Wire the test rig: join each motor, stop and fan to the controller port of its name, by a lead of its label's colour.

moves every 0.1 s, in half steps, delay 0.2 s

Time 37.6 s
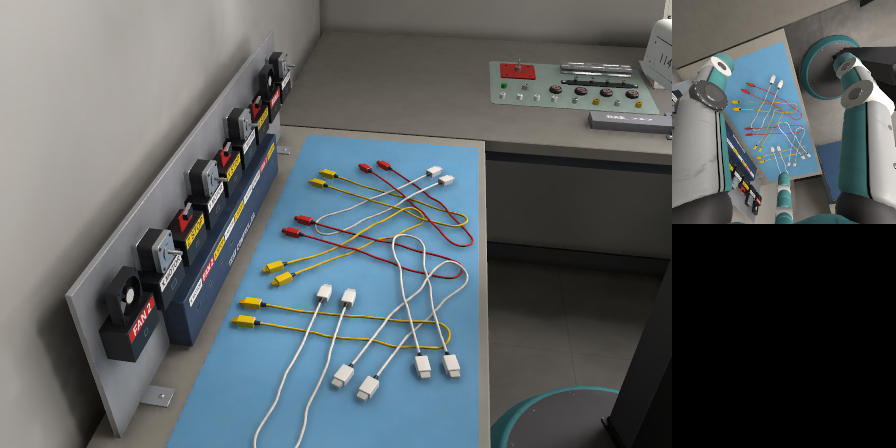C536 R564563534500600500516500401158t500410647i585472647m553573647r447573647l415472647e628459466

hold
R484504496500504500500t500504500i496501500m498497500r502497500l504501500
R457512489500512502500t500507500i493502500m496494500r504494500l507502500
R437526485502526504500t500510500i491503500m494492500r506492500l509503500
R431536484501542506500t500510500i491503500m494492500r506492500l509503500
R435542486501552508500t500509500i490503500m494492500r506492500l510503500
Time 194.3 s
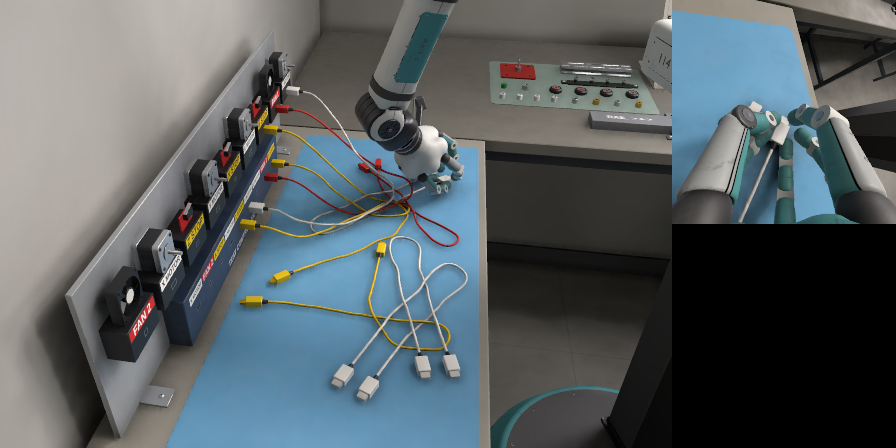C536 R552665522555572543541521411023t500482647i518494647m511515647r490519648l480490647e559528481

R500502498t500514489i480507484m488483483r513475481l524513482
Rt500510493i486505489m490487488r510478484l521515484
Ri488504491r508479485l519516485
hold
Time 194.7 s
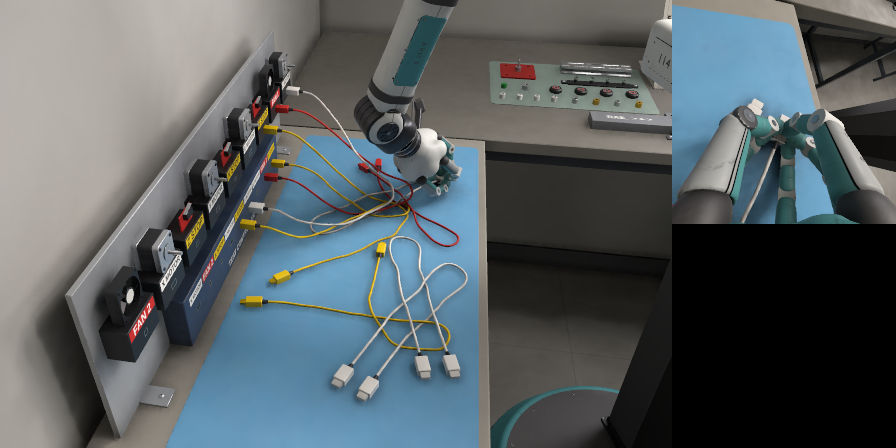C536 R552666521555572543541521411008t500489641i507497638m506508640r496514642l486488643e559529480

R502496500
R502490500
R502482500
R502476498
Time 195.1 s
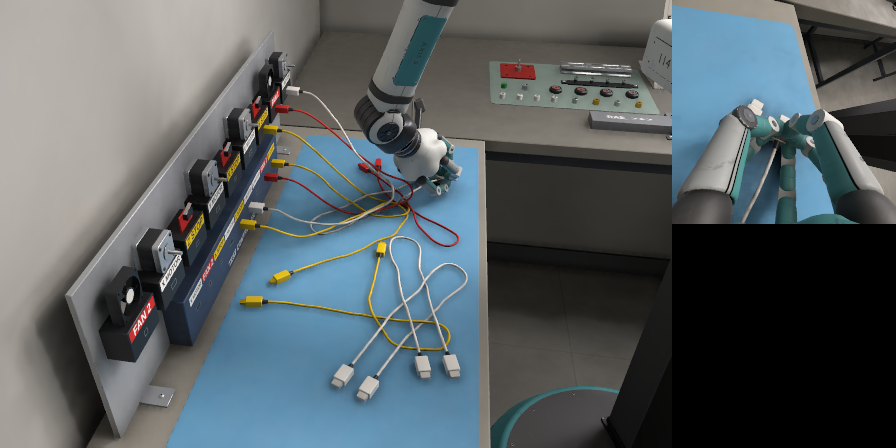C536 R552666521555572543541521411008t500489640i507497638m506508640r497514642l487488642e559528480

R502472498
R502472500
R502480500l518517485
hold
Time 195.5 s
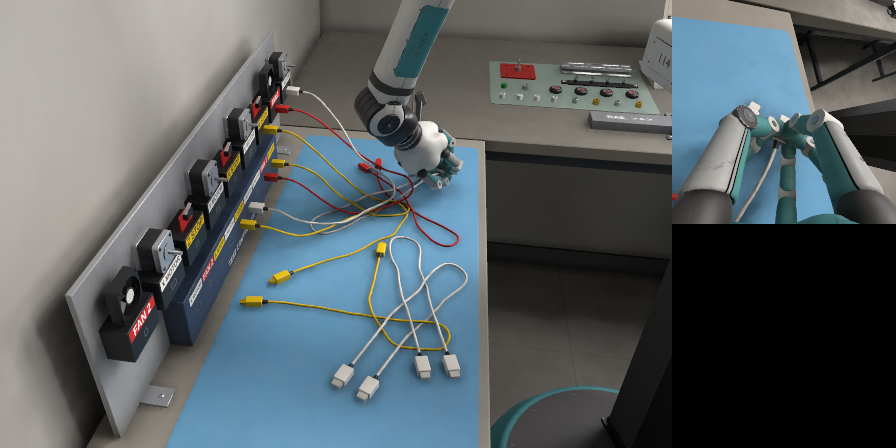C536 R552661521555572543541521411008t500489640i507497638m507508640r497514642l487488642e560525480

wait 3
R502498500r507478485
hold
R502498502
hold
hold
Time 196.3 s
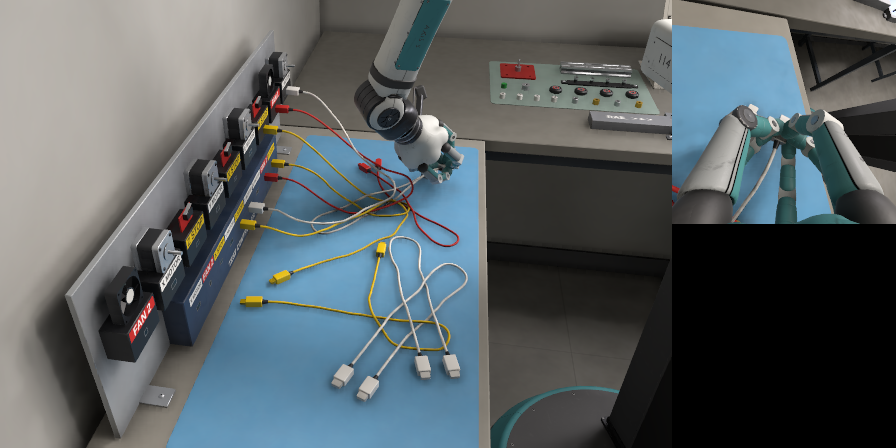C536 R552659521555572543541521411008t500489640i506497638m507508640r497514642l487488642e560523480

hold
R493470491504486498500l518518485
R480442482508468497500
R461440469512448497500
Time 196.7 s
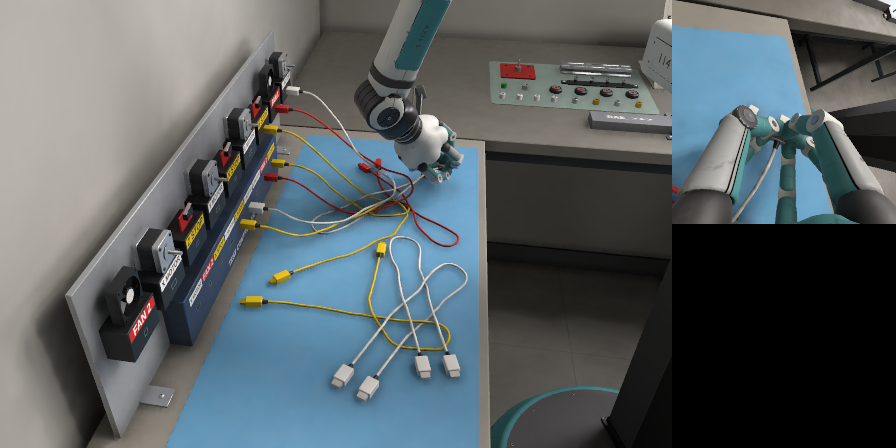C536 R552659522555572543542521412008t500489640i506497638m507508640r497514642l487488642e560523480

R450456464517434494500
R444470461517428492500r506478484
R444482463515426492500
R444492465513424493500
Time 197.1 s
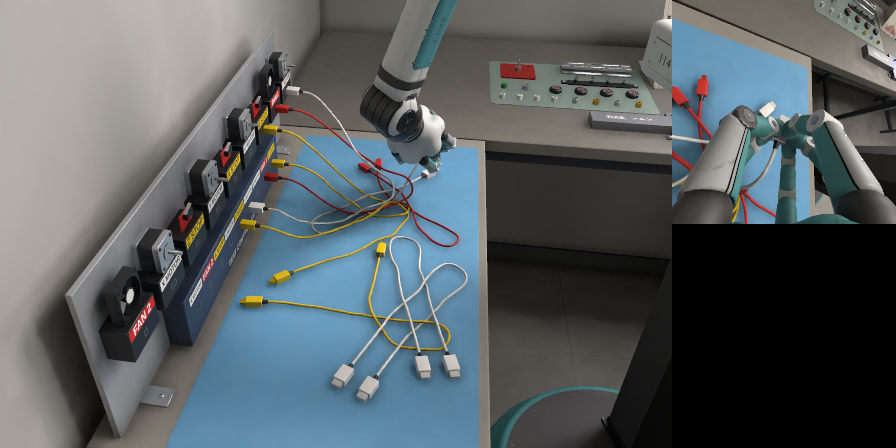C536 R542647516533564569575527439008t500489640i506497638m507508640r497514642l487488642e560514468

R443496467511424493500
R441498469507424495500l517518485
R437500473505424494500
R435504474502426498500
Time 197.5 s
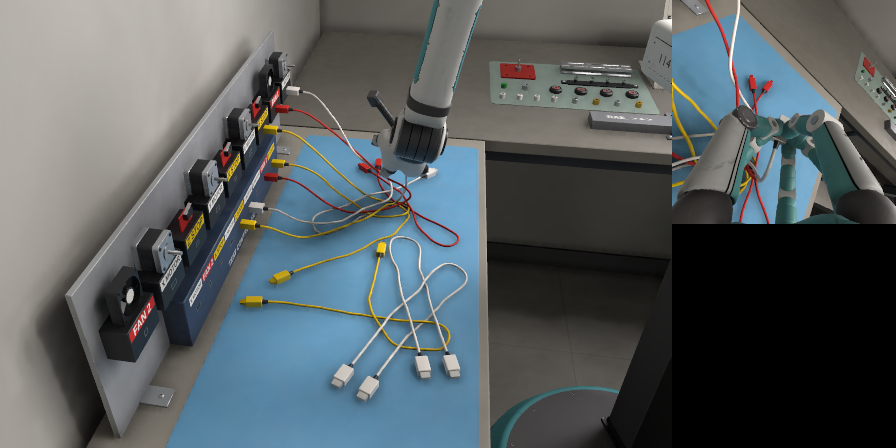C536 R528645509493556582596525491008t500489640i506497638m507508640r497514642l487488642e559512457

R435508474498430500500
R430510478496432502500
R428512480494434503500
R424514481493436505500r505477485l517519486
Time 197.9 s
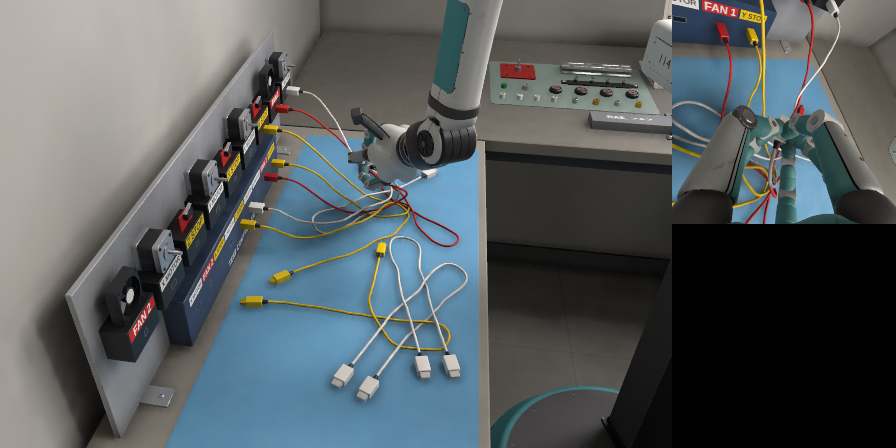C536 R512647502453556568588523542008t500489640i506497638m507508640r497514642l487488642e560511457

R413518484493438509500
R409522487495440511500t500511494i487505491m489485487r509478484l520516484
R406526493499446512500
R407528499501456512500l521516484
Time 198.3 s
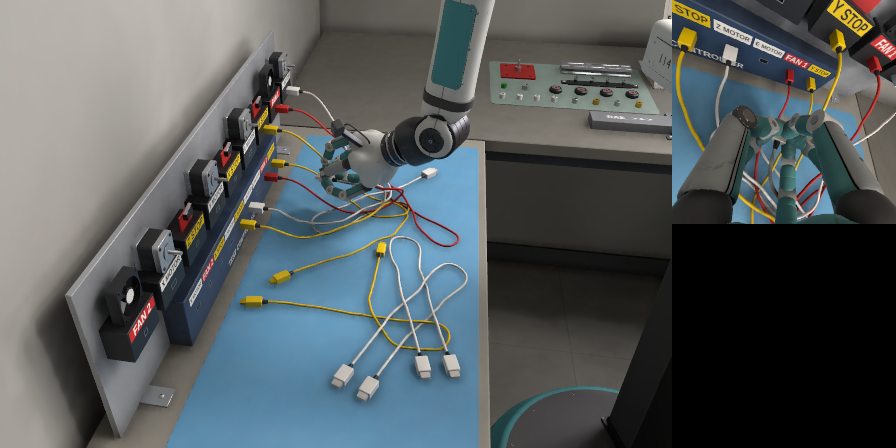C536 R493651496426556537559528576008t500489640i506497638m507508640r497514642l487488643e560515468

R423524505503470510500t500511493m488485487r509477484
R443518507501486506500i487505490m488484487
R469508506500494504500l521516484
Rt500512493m487484486r509476483
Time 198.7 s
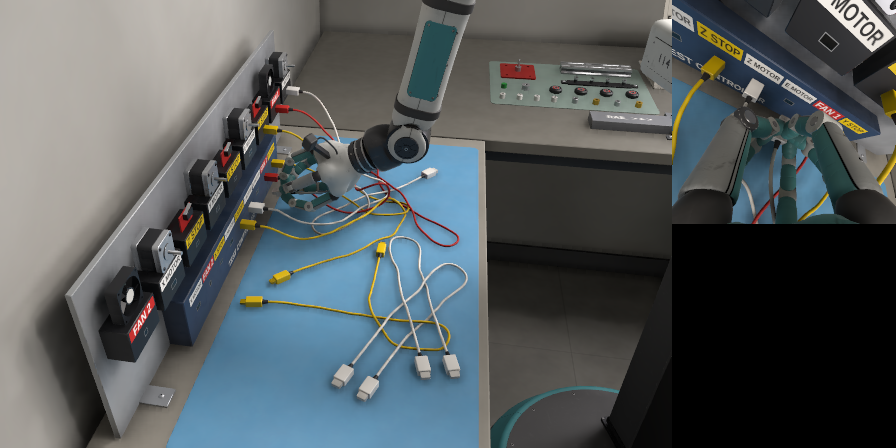C536 R475657495415550515533530589008t500489641i506498638m507508641r498514643l487488643e558527477

hold
hold
Rl521516483
hold
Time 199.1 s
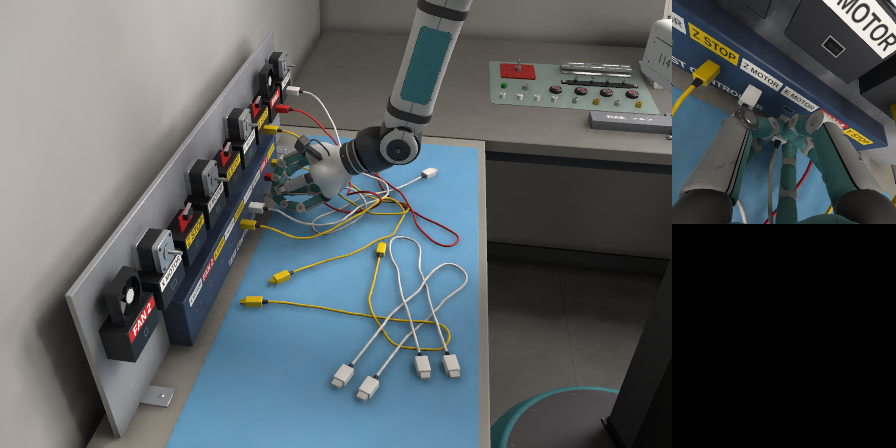C536 R472657495414549513532531590008t500489642i506498638m507508641r498514643l488488643e558530478

hold
R500496502
hold
hold
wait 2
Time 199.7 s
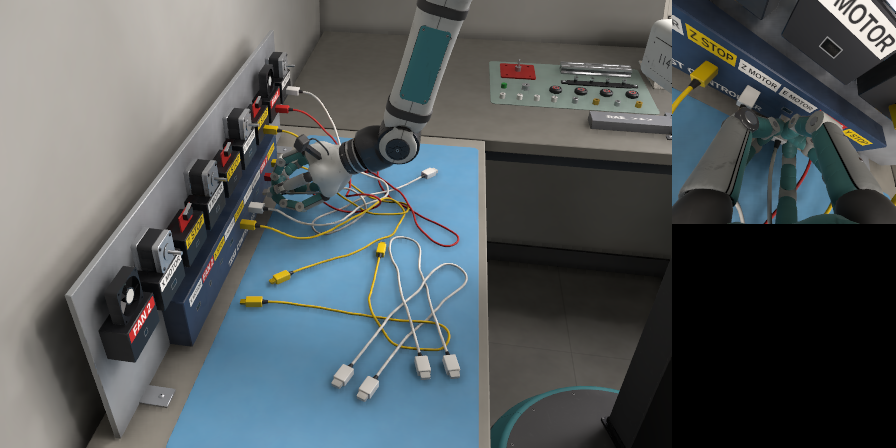C536 R472657496414549513532531590008t500489642i506498638m507508641r498515643l488488643e558530478

hold
hold
hold
hold
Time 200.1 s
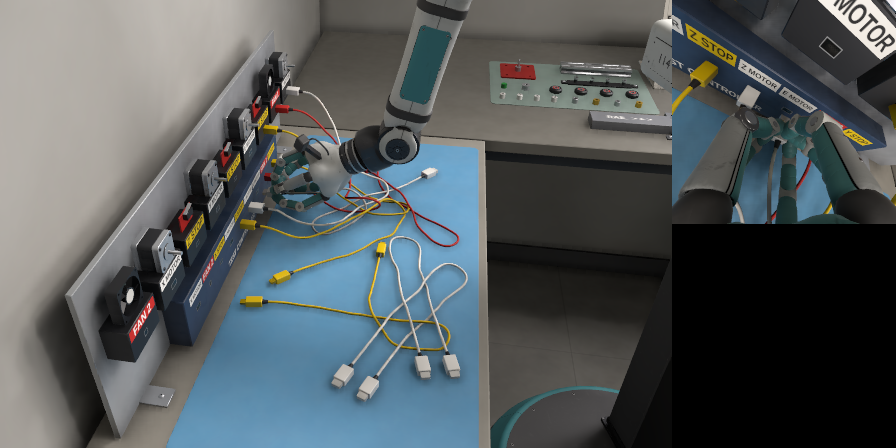C536 R472657496414549513532531590008t500489642i506498638m507508641r498515643l488488643e558530478

R496500500499504506500
R492502499499506512500
R492500499499504510500
R494498499500502504500
R494498501
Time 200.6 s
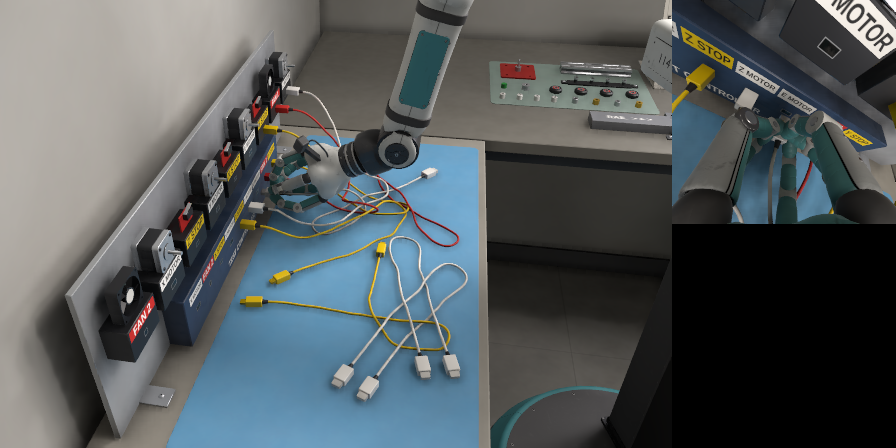C536 R470658496412545515532533589008t500489642i506498638m507508641r498515643l488488643e557533477

R494498501
R494498501
R492498501
hold
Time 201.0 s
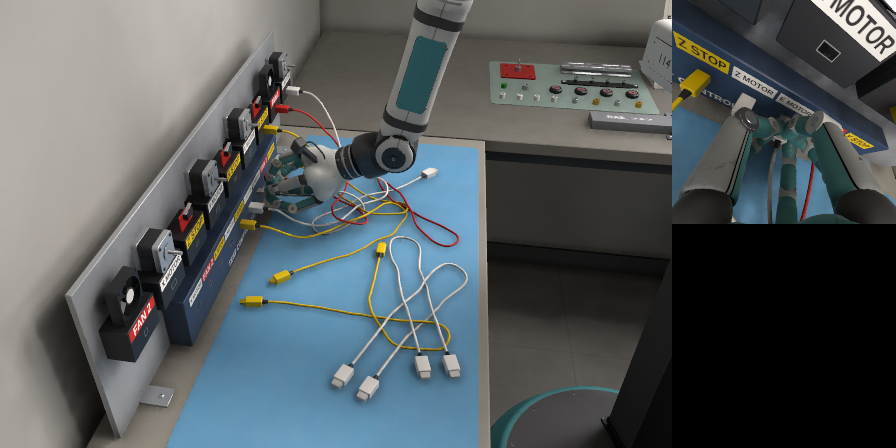C536 R469657496412544516533534588008t500489642i506498638m507508641r498515643l488488643e557534477

hold
hold
R492498501t500520484i476508478m481475472r515467468l531521469
R488500501t500526477i470510468m477470461r519462457l537523458
R486500502t500526476i471510467m476469460r518462456l537523457
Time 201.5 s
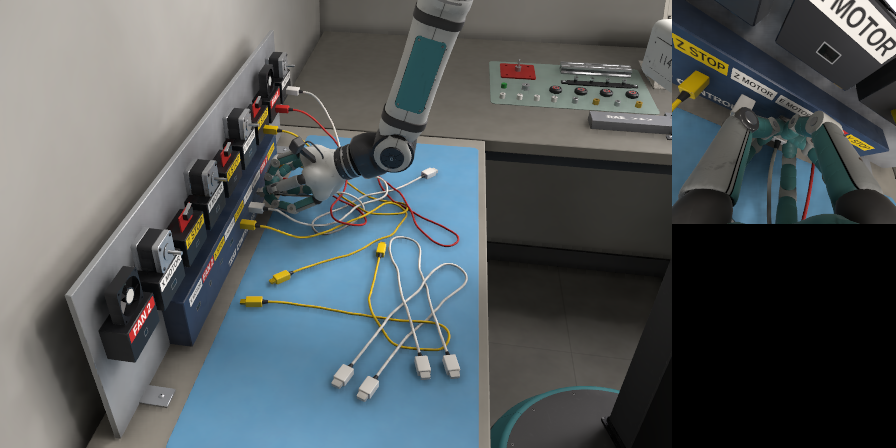C536 R469658496412544516533533588008t500489642i505498638m507508641r498515643l488489643e557534477

R481500504i472509468r518462456
R477500503t500526477
R477502503
R485504504t500525478i473508471m475469459l533525460
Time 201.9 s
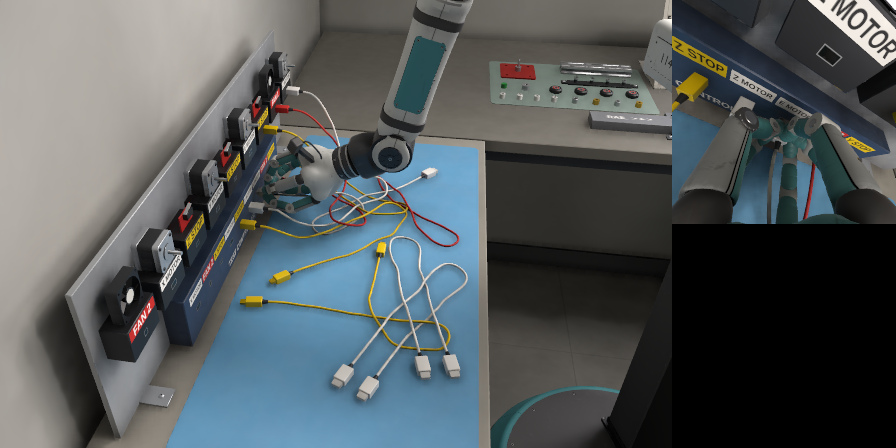C536 R468658496412544516533534588008t500490641i503499637m508509641r500514642l489489643e557534477

hold
hold
R494502501t500522481i476507475m477471464r515464462l531523465
R502502500t500520484i478506479m478473468r514466466l529522469
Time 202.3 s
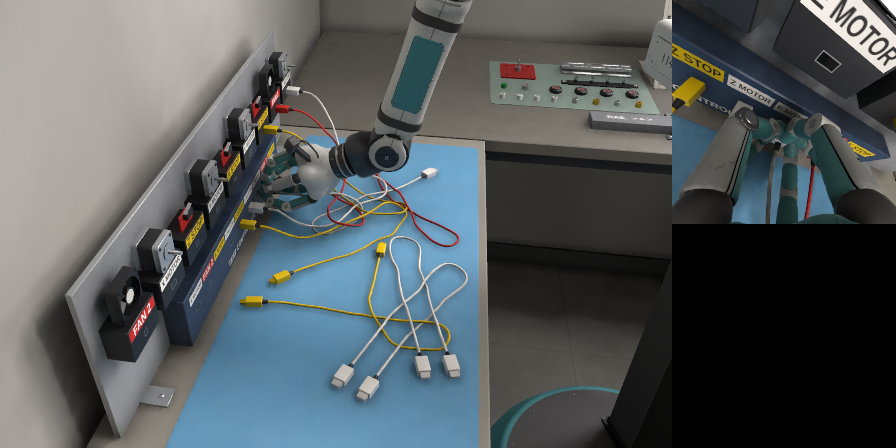C536 R466657496412544516533533588007t500491640i502500636m508508642r500514642l491488641e557535476

Rt500519485i480506481m479474471r513467469l527522471
R502502500t500518486i481505483m480476473r512468471l526521473
Rt500517487i482505484m480476474r512469473l525521475
Rt500517488i483505485m481477475l524520476
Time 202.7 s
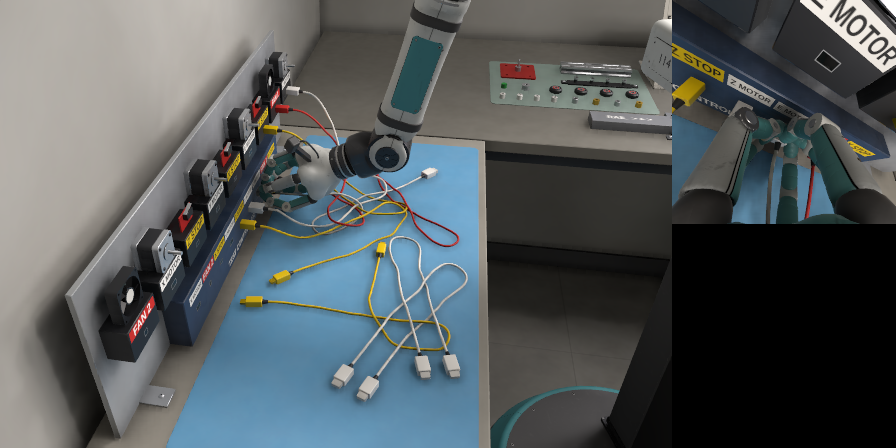C536 R466657496412544516533534588008t500491640i502500636m508508642r500514642l491488641e557534477

Rt500514490i485504488m482479479r510472477l522519479
R500500502t500510494i491502494m486485486r506477485l516516487
R498498502t500506496i495501497m489488489r503481488l511515490
R500498502t500504497i498500499m491491492r501483491l508513493
R502498500t500503498i500500501m492493494r500486493l506512494
R502498500500500504500t500502500i502499502m493495496r499487495l505512496
R500500500501500506500t500501500i503499502m494496496r499488495l505511496
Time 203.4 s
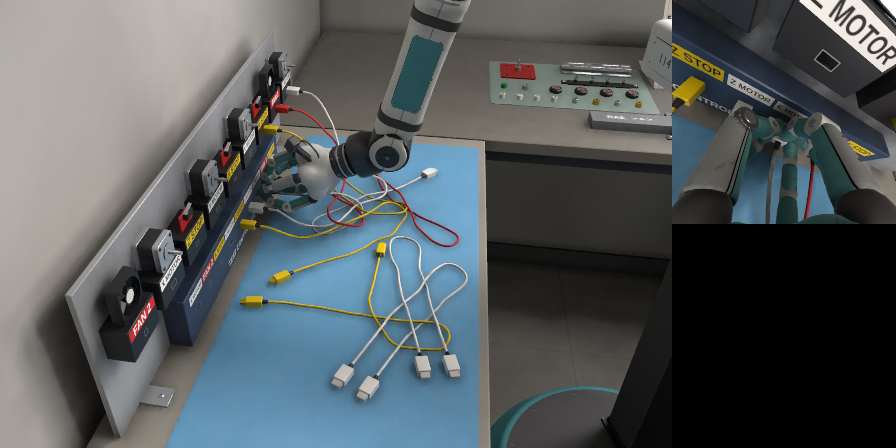C536 R467657496412544516533533588009t500489641i503499637m509508642r500515643l490488642e557534477

R502500500501500506500t500501500i503499502m494496496r498489496l504511497
R502500500501500506500t500500499i504499502m494497497r499491496l505508497
R504500498501500506500t500497501i507498504m497500498r497494498l502507498
R506498499501500506500t500491503i514496507m501507502r492501502l495505502
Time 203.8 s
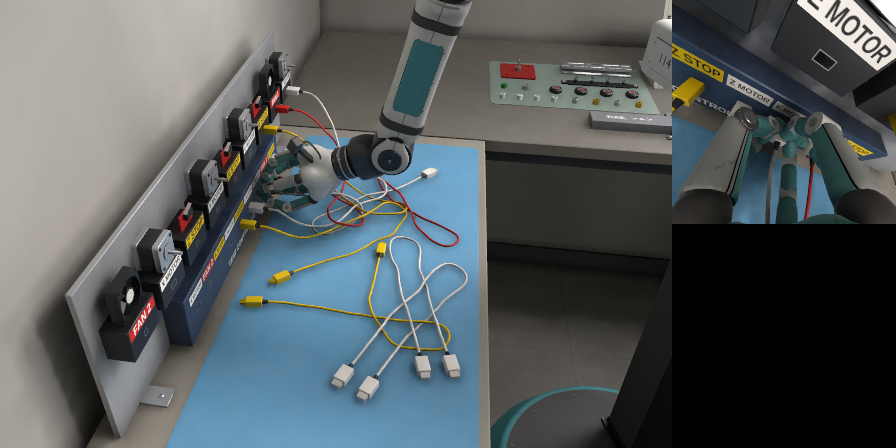C536 R467657496410541516531534589010t500488642i505498638m510509643r498515643l488487643e557535477

R510496497t500488504i518494508m505511503r489506503l490503503
R516494498t500493503i512496506m503507503r490503503l493504503
R523492497t500494502i509497503m504507502r491505502l490504502
R529486495t500498501i504499501m502503501r492502501
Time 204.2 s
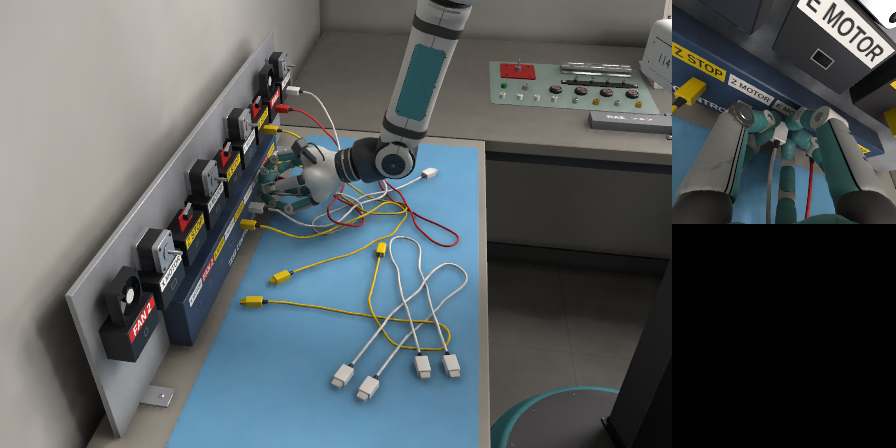C536 R468656496409538516530535589026t500478646i518494645m512516645r492519646l482489646e557536477

R539474490500506498500t500495500i506498500m503505500r494504500l492502500
R550462484501514494500t500495500m503504500r497502500l496499500
R560458473501528490500t500496500l498499500
R567464463503542488500l500499500
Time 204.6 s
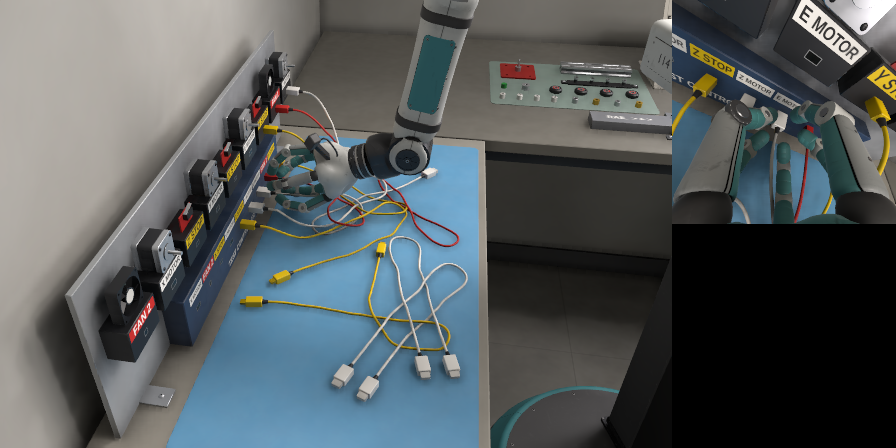C536 R476651494410539521535534587039t500473647i526492646m516522646r482523647l472492647e557528475

R565472459505548489500r501500500
R559482460505550491500i501500500
R553488462505552493500
R549492463503556492500
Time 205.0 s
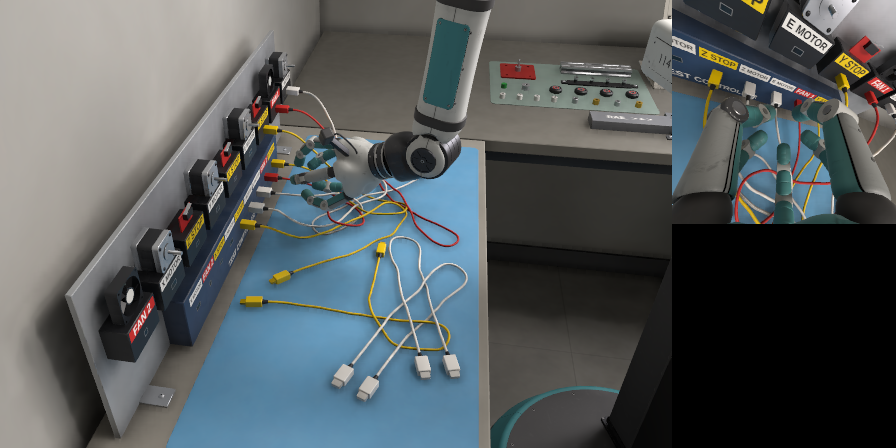C536 R488646488423545545560529575042t500471647i527491646m517524647r483523647l472491647e557519461

R547496463499558494500
R547500463492560497500
R547504463488562499500
R545508461482564500500
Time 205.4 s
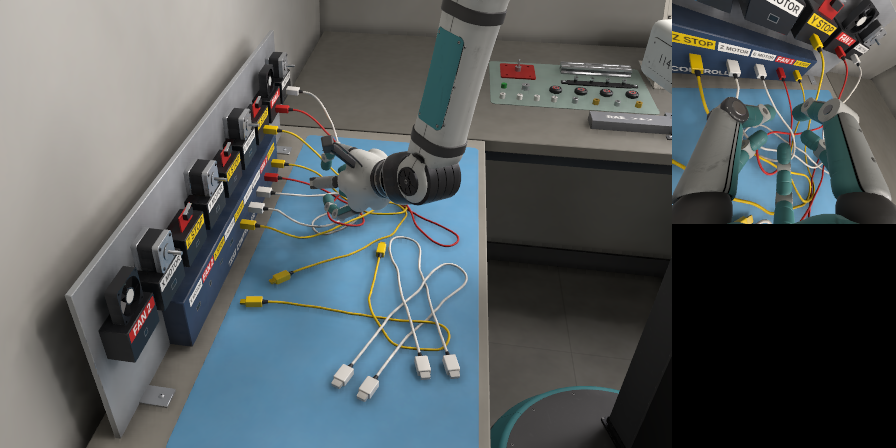C536 R499645481449548571586525545042t500471647i528491646m517524647r483523647l472491647e558516442

R545514459476568499500
R545522461470568497500
R545534463468566496500
R533542472474552497500
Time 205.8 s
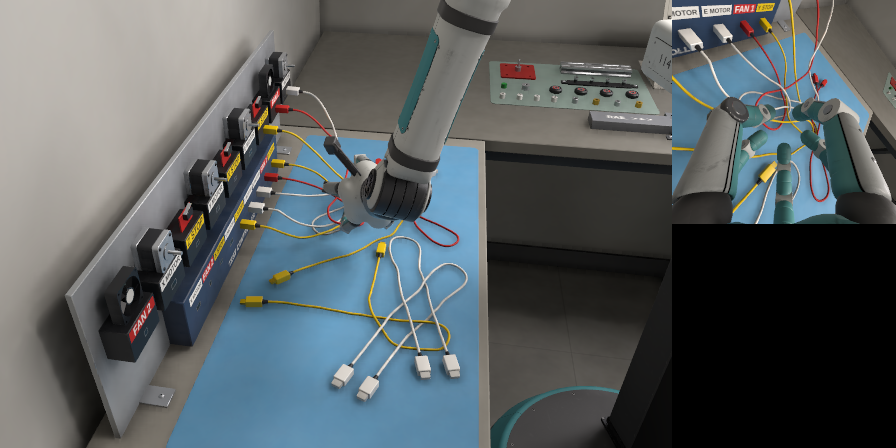C536 R510647472486559580596528497042t500471647i528491646m517524647r483523647l472491647e560517433

R520546482482536498500
R509532491490520499500
R504512498
hold
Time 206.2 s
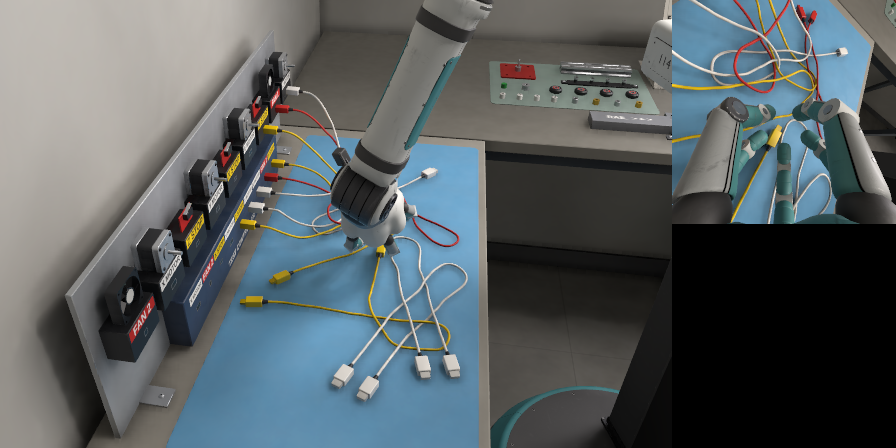C536 R517657466512571569589522461042t500471647i528491646m517524647r483523647l472491647e558522434

hold
hold
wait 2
R502500502
hold
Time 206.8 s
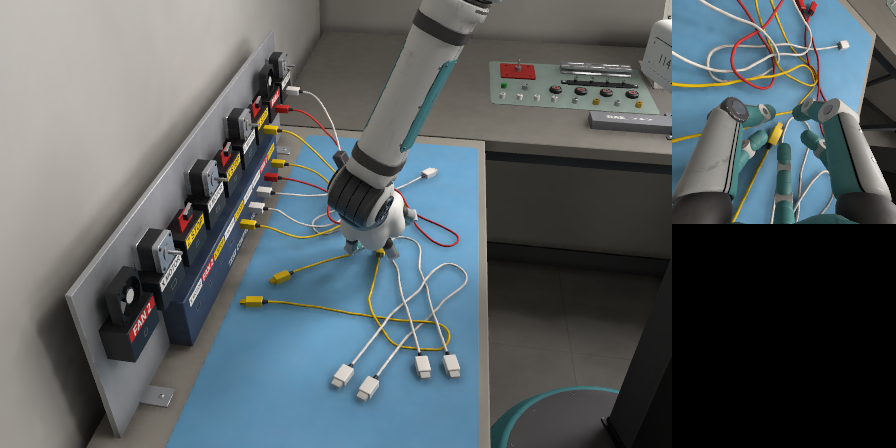C536 R517657466513572569589522460042t500471647i528491646m517524647r483523647l472491647e557523434

hold
R501508492498498500500
R502518484
R501524488500498500500
R502524498
R503520506
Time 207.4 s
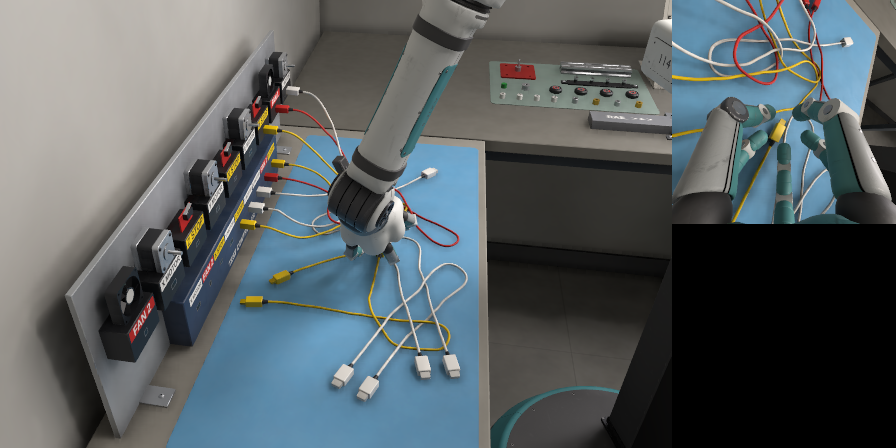C536 R517659464513572568589521460042t500471647i528491646m517524647r483523647l472491647e557525433

R507514511
R509508513
R513504514t500502500i499500500m499499500r501499500l501500500
R511506511t500506500i495501500m497496500r502497500l504502500
